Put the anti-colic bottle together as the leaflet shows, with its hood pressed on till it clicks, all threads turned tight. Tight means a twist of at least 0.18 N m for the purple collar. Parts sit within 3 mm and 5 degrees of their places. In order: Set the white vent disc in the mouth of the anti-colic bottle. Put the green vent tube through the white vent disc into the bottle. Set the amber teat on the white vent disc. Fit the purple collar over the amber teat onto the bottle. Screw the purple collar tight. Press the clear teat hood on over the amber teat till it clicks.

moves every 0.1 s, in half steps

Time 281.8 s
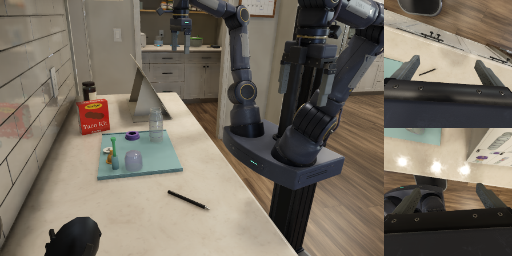C522 R493537549500600500453500588110e556502589 L572547415500600500547500412110e635502458

R502500501 L502500501
B500502504
B499506516
B498511531
B498515545
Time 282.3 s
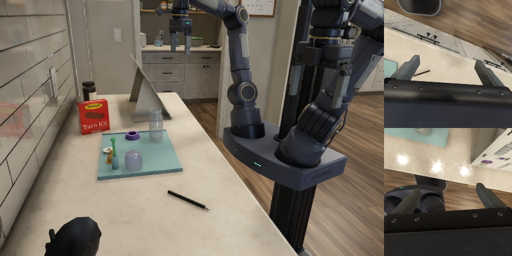C522 R493537540500600500448500585110e554502585 L581547411500600500552500415110e640502458

B497520557
R503498499 B496523566
B496524569
B496525571
B496524568
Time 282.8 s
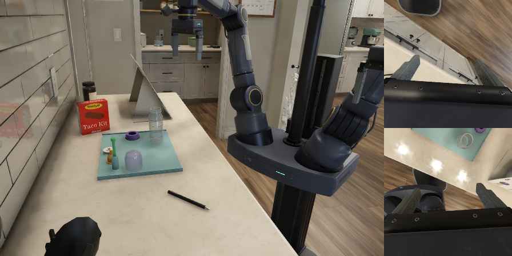C522 R501537503500600500428500570110e549502563 L618547399500600500572500430110e663502460

L500498503 B496522563
B497518553
B498514540
B498509525
hold
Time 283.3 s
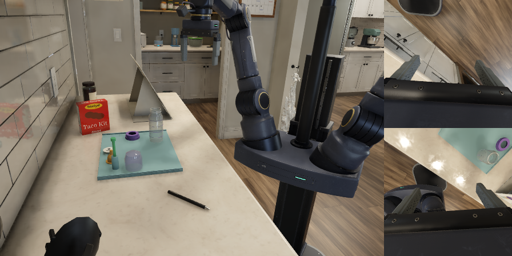C522 R511537482500600500418500558110e549502546 L642547397500600500582500442110e679502465

hold
hold
hold
hold
hold
hold
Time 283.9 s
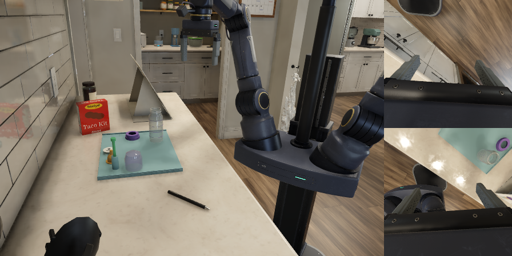C522 R511537482500600500418500558110e549502546 L642547398500600500582500442110e679502465

R479520501500498500500 L475508518
R455542499500496500500 L445520535
R435560498500494500500 L422528549
R424570498500492500500 L409532556
R419574496500492500500 L406534558504496499500
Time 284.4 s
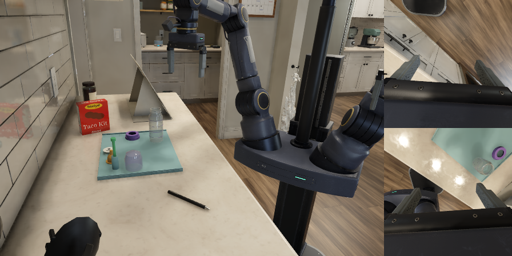C522 R498549481501600501416500554110e545503542 L627552407500600500582500442110e680503463

R417574496499492501500 L406534561507492496500
R419574496499490501500 L408534563514486492500
R421574498499490501460 L408534565522478488500
R419574496500490503460 L409534567527474488500
R419572496500488503460 L409532567530472488500
